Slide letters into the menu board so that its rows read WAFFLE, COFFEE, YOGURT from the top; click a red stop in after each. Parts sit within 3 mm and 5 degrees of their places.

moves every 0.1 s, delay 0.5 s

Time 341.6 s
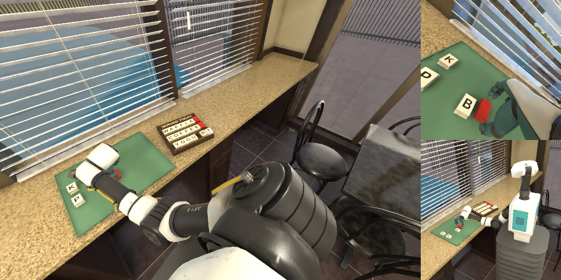C546 R387656355500600500432500574061t515509624i523584625m506584625r490540566l478539560e466615288 E444546

R500504499
hold
hold
hold
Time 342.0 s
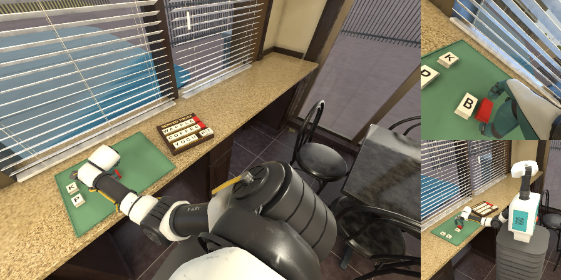C546 R387659355500600500432500574061t515509624i524584625m506584625r490540566l478539560e466615288 E444546

hold
hold
R501498499
hold
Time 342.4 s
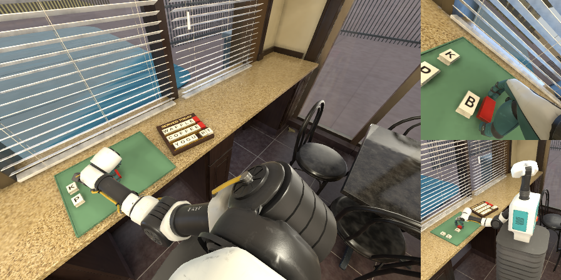C546 R387661355500600500432500574061t515509624i524584625m506584625r490540566l478539560e466615288 E444546

hold
Rt500513500i500488500m500488500
hold
Rt500503500i500500499m500499500
Rt501508499i500500499m500499499r500500499l501500499
Rt502517498i499495499m500495498r500500497l501500497
Rt502520496i499490499m500491497
R500495498t501518497r500500497l501500497
R500489498t501520497i499488499m500489498r500500497l501500497
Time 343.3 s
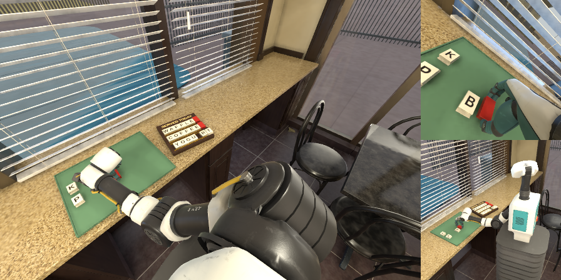C546 R387661355500600500432500574048t515514625i524577626m506577626r490540566l478539560e466615288 E444546

R501481499r500500497
R502475500t501520496r500500497l500500498
R507476503500500499500i499490499r500500497l500500498
R513482507
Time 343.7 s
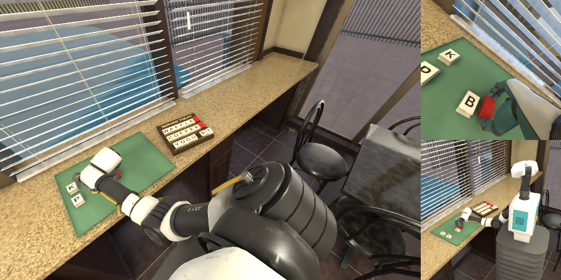C546 R387661355500600500432500574047t515517624i523579625m506579625r490540563l479539557e466615288 E444546

R522490513r500501498l500501498
R529495519500501500500
R536497524500502500500
R543498528r499501499l500501499
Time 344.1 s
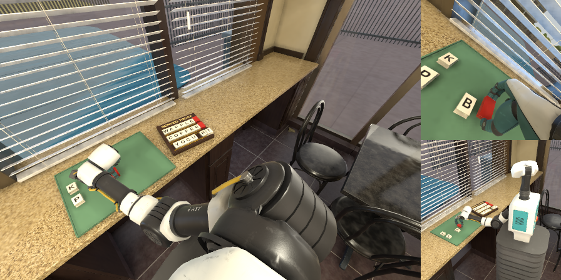C546 R387655355500600500432500574047t515516625i523578625m507578625r490540560l479539554e466615288 E444546

R549498531500502500500
R554498535501503500500
R557497538501503500500r500502499l500501500
R561497540500503500500
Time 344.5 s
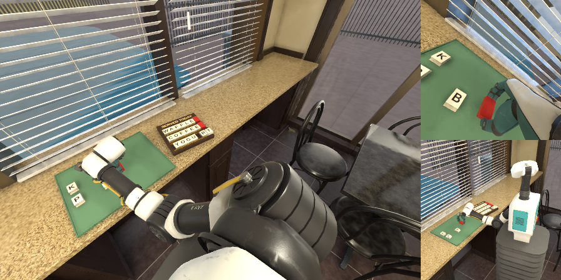C546 R396651361500600500433500574047t515517624i523578626m507578625r490540558l479540552e472619292 E444546

R564497542500503500500
R566498543500503500500
R567498544500503499500
R567497544500503499500
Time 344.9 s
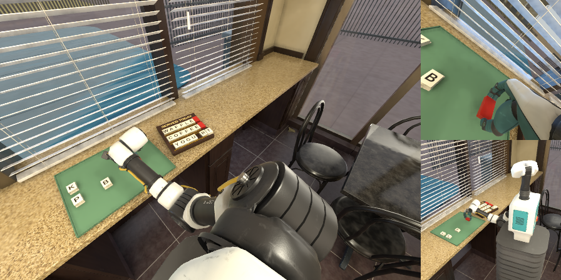C546 R415651374500600500436500576047t515517624i523578626m507578625r490541557l478541551e488623302 E444546

R567497544500503500500
R566497543500503500500
R564497542501503500500
R561497540501503500500
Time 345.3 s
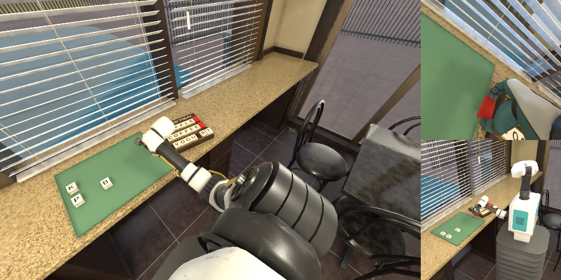C546 R440651390500600500438500579047t515517624i523578626m507578625r490543556l478542551e512621316 E444546

R557497537
R553497535500502500500
R548498532500502500500
R542501528501502500500
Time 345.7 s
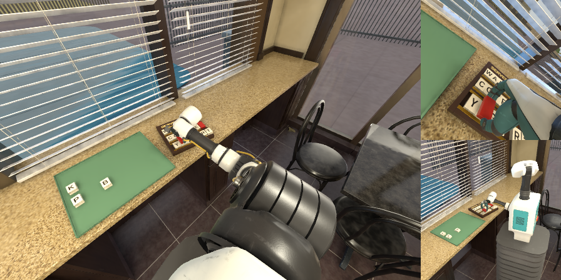C546 R466651407501600500441501581047t515517624i523578626m507578625r490543556l478542551e534610327 E444546

R535502523501502500500
R529503518
R521503512500501499500
R513502507500501499500
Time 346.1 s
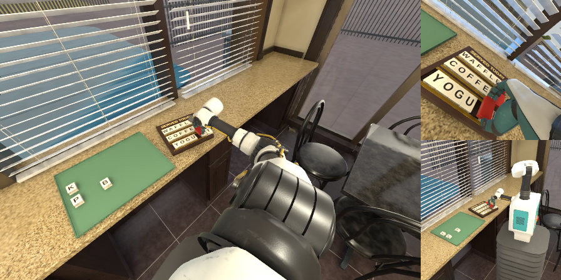C546 R488651421500600500444500583047t515517624i523578626m507578625r490543556l478542551e545598333 E444546

R505501503
hold
hold
hold
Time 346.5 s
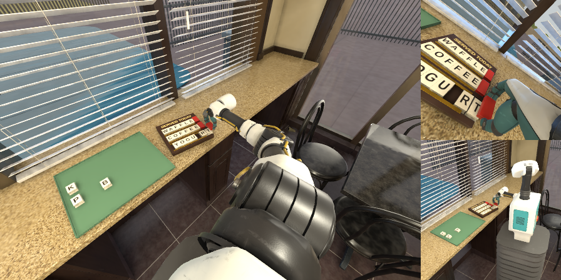C546 R501652430500600500446500584047t515517624i523578626m507578625r490543556l478542551e545594336 E444546

hold
hold
hold
R499497497
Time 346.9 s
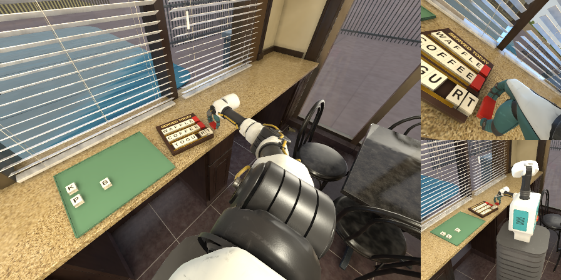C546 R503653432501600500446500584047t515517624i523578626m507578625r490543556l478542551e543595336 E444546

hold
R500497498
Rt500520496i500490499
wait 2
R500500498
R501502497
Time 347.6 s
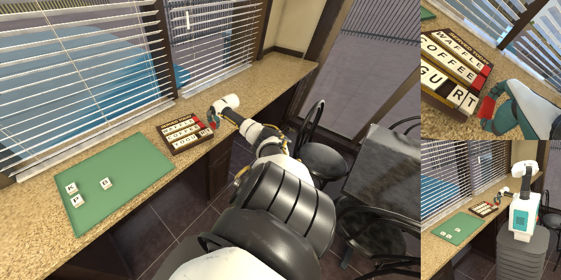C546 R503653432501600500446500584047t515517624i523578626m507578625r490543556l478542551e544595336 E444546

R501504497500500501500
R500505496
R496504494
R492502492
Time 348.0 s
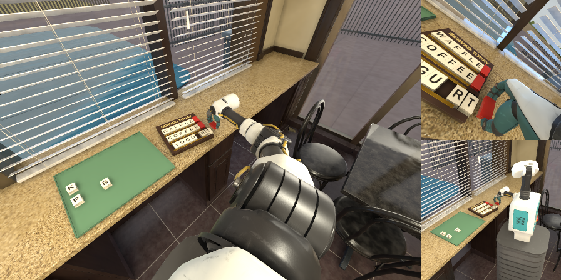C546 R503653432501600500446500584047t514517624i524578626m507578625r490543556l478542551e544595336 E444546

R487499489
R483498487500499500500
R482498486t502520496m499489497
R483498487
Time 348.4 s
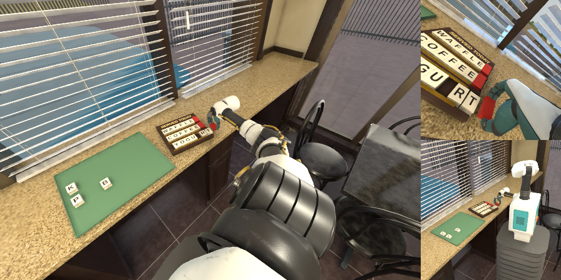C546 R503656431500600500446500584047t514517624i524578626m507578625r490543556l478542551e544596335 E444546

R486498489
R490498493
R494498496
hold
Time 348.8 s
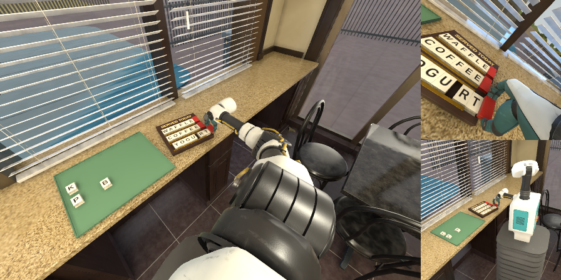C546 R498656427500600500446500584047t514517624i524578626m507578625r490543556l478542551e544598334 E444546

R499498498
Rt503521496
hold
hold
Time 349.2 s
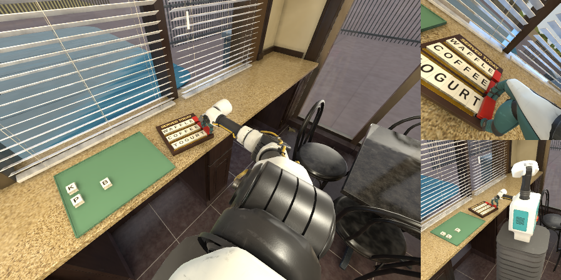C546 R493656424500600500446500584047t514516624i524578626m506578625r490543556l478542551e544599333 E444546

hold
R500498498500501500500
hold
R499499498
R499501498
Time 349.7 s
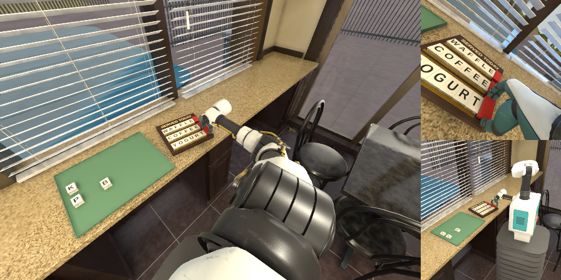C546 R493656424500600500446500584047t515516624i524578626m506578625r490543556l478542551e544599332 E444546

R499502498
R500502499
R500501499
hold
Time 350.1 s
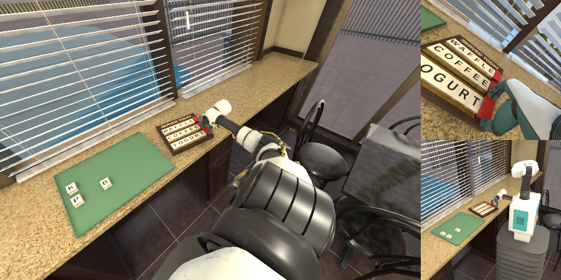C546 R493656424500600500446500584047t515516624i524578626m506578625r490543556l478542551e544599332 E444546

hold
hold
Rt501511498i499495499m500495499
Rt500499500i500499500m500499500
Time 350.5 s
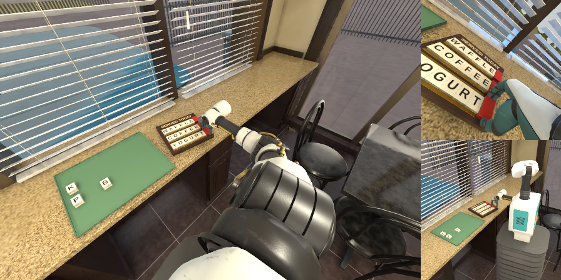C546 R493657424500600500446500584047t515516624i524578626m506578625r490543556l478542551e543600332 E444546

Rt500498500i500502500m500502500
Rt500496500i500504500m500504500
Rt500497500i500504500m500504500
Rm500504500
hold
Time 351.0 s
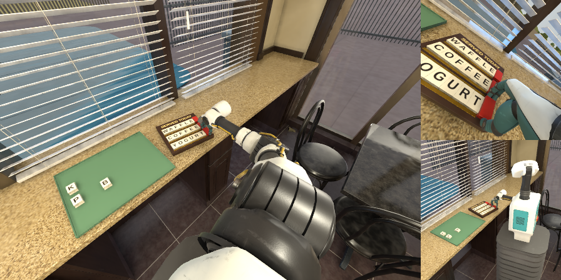C546 R493658424500600500446500584048t515515624i524579626m507579625r490543556l478542551e543600332 E444546

Ri500502500m500504500
R499497499
R499495500
R499493500i500502500m500504501
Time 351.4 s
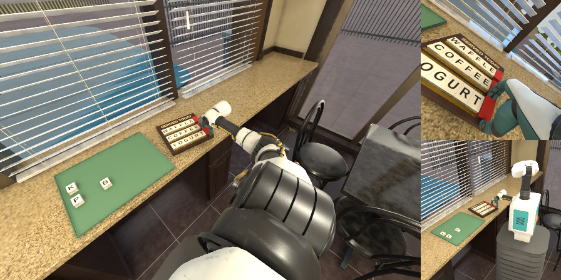C546 R493658424500600500446500584055t515512624i524582626m507581625r490543556l478542551e543600332 E444546

R499491499
R501492495
R505495490t500499500i500499500m500498500r500498504l500500502
R509497486500500499500m500497500r500499504l500499503
R511498482r500497504l501497504
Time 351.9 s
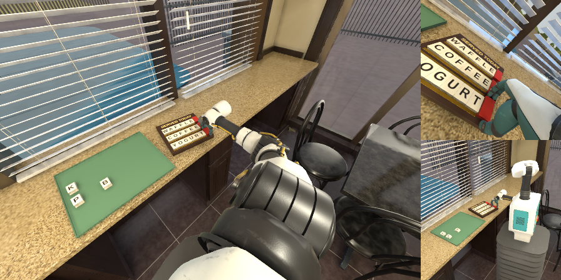C546 R493657424500600500446500584056t515511624i524583626m507583625r490543556l478542551e543600332 E444546

R509499483t500501500i500499500r500499505l501498505
R506500487r500499505l500500503
R503500493r500501503l500500503
Rr500500502
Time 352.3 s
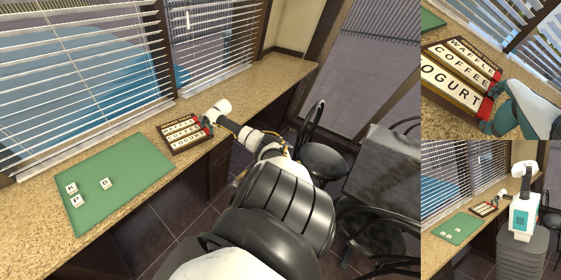C546 R494655422500600500446500584058t515511624i524584626m507585626r490542558l478542552e549597332 E444546

hold
R499499499r500500501l501500501
hold
hold
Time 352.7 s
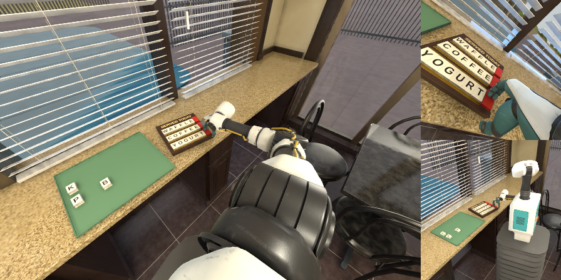C546 R497655417501600500446500584056t515511624i524583626m507583626r490540564l478540557e556592331 E444546

R500502498
R500505498m500500499
R500507498
R500510498
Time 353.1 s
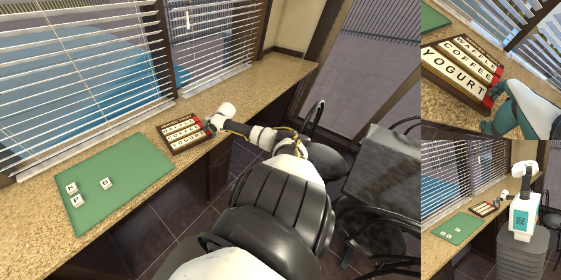C546 R497655417500600500446500584056t515512624i524583626m507582626r490540566l479539559e556592331 E444546

R501512498m499500501
R501514498i500501500
R501516498i500501500
R502517497
R502517497m500503502
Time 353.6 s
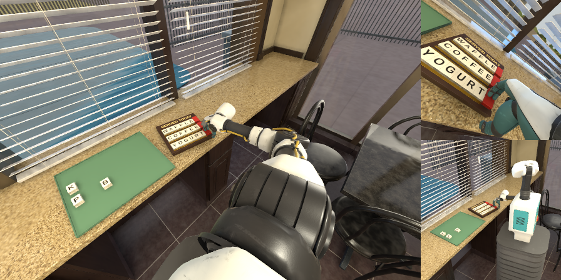C546 R497656418500600501446499584055t515512624i524582625m506582624r490540566l479539559e555594331 E444546

Ri501503501
Ri501504501m501504502
Ri501505502m501505503
Rm501506503
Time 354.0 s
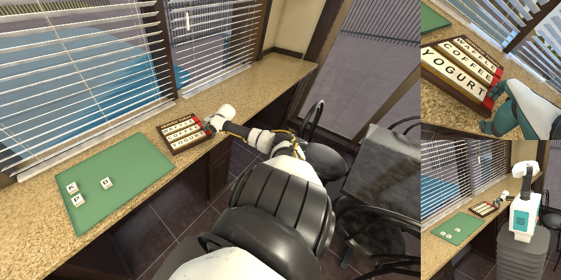C546 R496657419498600503446496584053t515512624i523580624m506580624r490540566l479539559e554595332 E444546

R503514496t500489500i501518501m501519502
R502511496t500485500i501525499m501526501
R502506497i501528498m501528500
R500499500i501526496m501522499
R499489501i500499500m501522499
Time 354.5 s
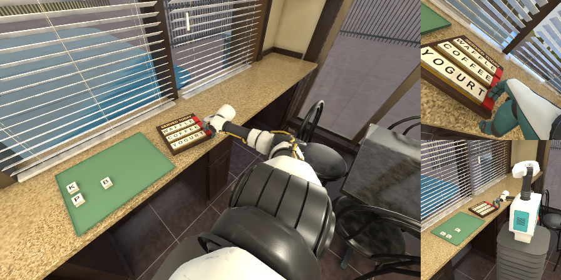C546 R496657420498600504446495584052t515512624i523579625m506579624r490540566l479539559e554596332 E444546

R498477500i499491502
R499463502i500493501m500494500
R501455507498500499500i500500499m499487501
R504453517498500499500i500503498m499487501
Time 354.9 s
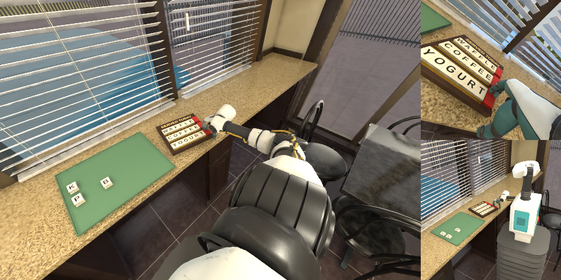C546 R497656419499600503446497584088t515498625i524606624m507595625r490540566l479539559e555594332 E444546

R506456527498500499500i500503498
R506465530498500499500i500504498
R505477527497500499500i501504498
R503488518i501504498
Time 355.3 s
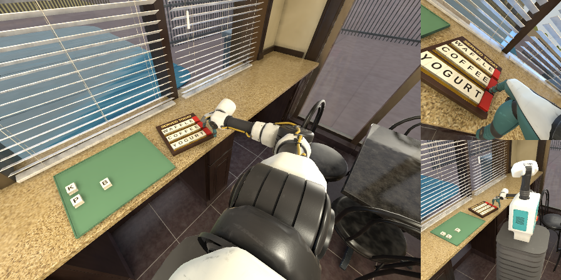C546 R497648418500600500446500584090t515497625i524596627m507607625r490540566l479539559e559583334 E444546

R501495508i501504498
Ri500504498
Ri500504498
Ri500504498
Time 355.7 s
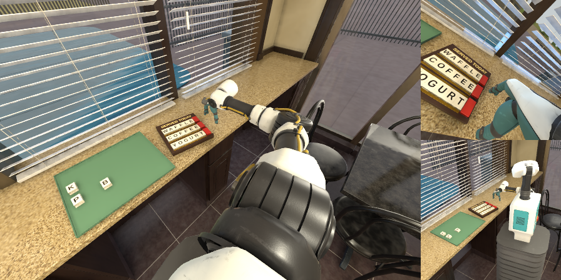C546 R500633429501600497446503584085t515497624i523595627m506597625r490540566l479539559e550583339 E444546

Ri500504498
Ri500505498
Ri501505498
Ri501505498
